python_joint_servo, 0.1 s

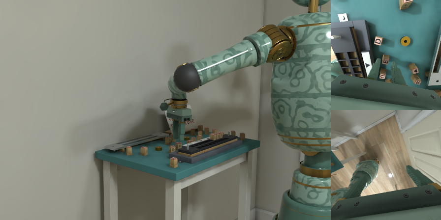R joints 42 88 -10 115 162 -151 90, 339 -457 342, 0 0 -100, 0 -100 0, 110. L joints 46 66 -59 110 96 -98 -26, 401 353 55, 0 0 -100, 99 -11 0, 30. Torso joints 347. Base. Camera -804 1380 438, 77 -61 -17, -62 -78 1
right.servo_j([0.728, 1.533, -0.171, 2.005, 2.824, -2.629, 1.567])
right.gripper.move(0.110)
left.servo_j([0.795, 1.144, -1.026, 1.915, 1.676, -1.703, -0.460])
left.gripper.move(0.030)
torso.move(0.347)
base.move(0.000, 0.000, 0.000)

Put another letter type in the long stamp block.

right.servo_j([0.729, 1.533, -0.172, 2.005, 2.825, -2.630, 1.568])
left.servo_j([0.773, 1.127, -1.031, 1.893, 1.641, -1.674, -0.477])
